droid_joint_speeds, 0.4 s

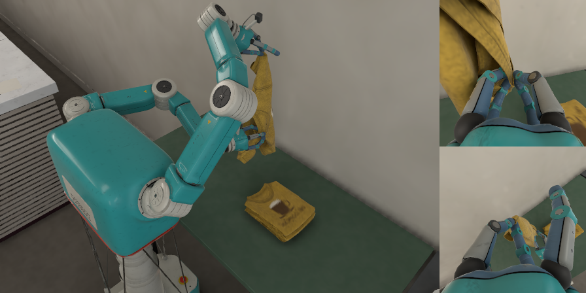R joints 140 43 -89 72 -92 95 49, 536 -133 1364, 72 -27 -64, -69 -18 -70, 0, tips 0 -5 124, 75 0 122, 0 3 127, -75 0 122. L joints 100 2 -89 85 7 -83 -118, 522 -180 1048, 95 -28 -9, -14 -69 71, 6, tips 0 9 123, 11 0 123, 0 -11 123, -11 0 123. Torso joints 405. Base. Camera -302 -843 1929, 51 55 -67, 73 -68 -1

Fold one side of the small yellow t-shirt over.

[0.00, 0.00, 0.00, 0.00, 0.00, 0.00, 0.00, 1.00, 0.000, 0.000, 0.000, 0.000, 0.000, 0.000, 0.000, 0.000, 0.000, 0.000, 0.000, 0.000, 0.00, 0.00, 0.00, 0.00, 0.00, 0.00, 0.00, 1.00, 0.000, -0.008, 0.000, -0.016, 0.000, 0.002, 0.000, 0.016, 0.003, 0.015, 0.000, 0.002, 0.000, 0.000, 0.000, 0.000]
